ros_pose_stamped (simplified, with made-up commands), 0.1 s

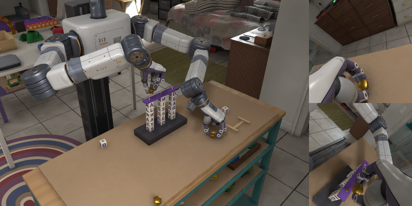R 486 -64 1048, 0 0 -100, -21 98 0, 20, tips 15 27 124, 24 61 125, 7 63 125, -10 43 56, -22 42 51. L 667 119 832, 0 -1 -100, -87 -50 0, 23, tips 15 -28 125, 24 -65 125, 6 -65 126, -10 -40 66, -22 -39 60. Base. Camera 1189 -668 1564, -63 56 -53, 67 74 -1
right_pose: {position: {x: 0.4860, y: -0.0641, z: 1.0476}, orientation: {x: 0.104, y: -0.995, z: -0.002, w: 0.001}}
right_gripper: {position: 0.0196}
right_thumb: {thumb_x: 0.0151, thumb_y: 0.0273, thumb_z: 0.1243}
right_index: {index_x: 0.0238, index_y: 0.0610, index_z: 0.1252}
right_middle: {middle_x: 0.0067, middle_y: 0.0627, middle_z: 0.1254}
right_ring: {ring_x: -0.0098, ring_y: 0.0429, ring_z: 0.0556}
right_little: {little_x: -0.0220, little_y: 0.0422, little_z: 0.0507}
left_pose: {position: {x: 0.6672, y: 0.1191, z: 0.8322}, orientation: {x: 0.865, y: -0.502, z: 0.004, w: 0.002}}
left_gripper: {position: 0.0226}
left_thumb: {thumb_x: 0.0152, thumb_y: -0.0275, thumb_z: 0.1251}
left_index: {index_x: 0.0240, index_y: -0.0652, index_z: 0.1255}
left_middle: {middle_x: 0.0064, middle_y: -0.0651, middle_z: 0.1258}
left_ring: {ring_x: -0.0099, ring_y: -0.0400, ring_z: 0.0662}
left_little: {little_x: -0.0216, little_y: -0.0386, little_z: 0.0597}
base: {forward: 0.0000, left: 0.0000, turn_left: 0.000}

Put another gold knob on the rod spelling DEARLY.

right_pose: {position: {x: 0.4861, y: -0.0641, z: 1.0476}, orientation: {x: 0.104, y: -0.995, z: -0.002, w: 0.001}}
right_gripper: {position: 0.0046}
right_thumb: {thumb_x: 0.0176, thumb_y: 0.0473, thumb_z: 0.1183}
right_index: {index_x: 0.0220, index_y: 0.0509, index_z: 0.1223}
right_middle: {middle_x: 0.0062, middle_y: 0.0526, middle_z: 0.1212}
right_ring: {ring_x: -0.0099, ring_y: 0.0427, ring_z: 0.0556}
right_little: {little_x: -0.0215, little_y: 0.0417, little_z: 0.0513}
left_pose: {position: {x: 0.6672, y: 0.1191, z: 0.8392}, orientation: {x: 0.865, y: -0.502, z: 0.004, w: 0.002}}
left_gripper: {position: 0.0157}
left_thumb: {thumb_x: 0.0152, thumb_y: -0.0365, thumb_z: 0.1221}
left_index: {index_x: 0.0230, index_y: -0.0622, index_z: 0.1244}
left_middle: {middle_x: 0.0065, middle_y: -0.0611, middle_z: 0.1238}
left_ring: {ring_x: -0.0099, ring_y: -0.0400, ring_z: 0.0652}
left_little: {little_x: -0.0206, little_y: -0.0396, little_z: 0.0587}
base: {forward: 0.0000, left: -0.0002, turn_left: 0.000}
